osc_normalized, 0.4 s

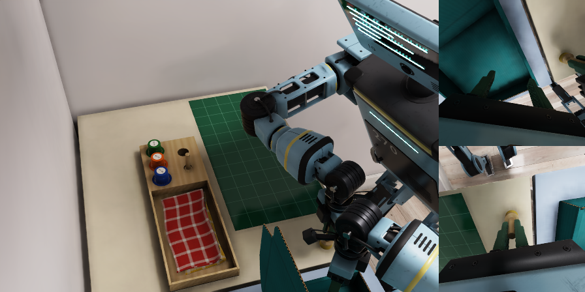R 349 49 59, 0 -1 -100, 14 99 -1, 13. L 451 196 130, 1 -1 -100, -81 -59 0, 69. Base. Camera 946 557 1066, -34 -64 -69, -89 46 1

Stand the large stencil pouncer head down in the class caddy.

[0.081, -0.185, 0.370, 0.000, 0.000, 0.000, 0.99, 0.000, 0.000, 0.000, 0.000, 0.000, 0.000, -0.26, 0.000, 0.000, 0.000]
